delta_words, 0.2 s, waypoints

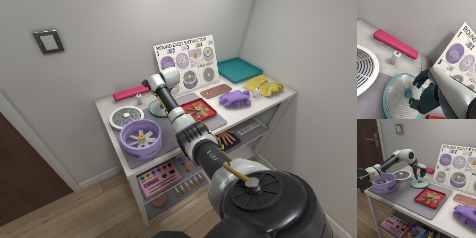R -66 558 716, 0 100 0, -29 0 96, 32, tips 15 23 124, 24 70 125, 7 70 125, -10 40 66, -22 39 59. Base. Head -47 42. Camera 1425, 3 70 72, 100 -4 0

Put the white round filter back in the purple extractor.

R left 1 down 22 away 1 open 1t500500500i501501500m500500500r500500499l500500500 B500500500 E501500
